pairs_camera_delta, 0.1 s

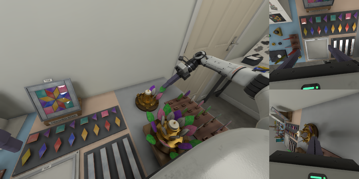R 207 -21 614, -69 64 33, 63 32 70, 2. L -366 164 205, 0 75 66, 90 -29 34, 128. Base. Camera 477, 0 -75 -66

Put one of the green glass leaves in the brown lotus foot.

R: position x=-8 y=+8 z=+6 rotation rx=+0.4 ry=+0.4 rz=+0.1 grip=-2 | base forward=+0 left=+0 turn_left=+0.0
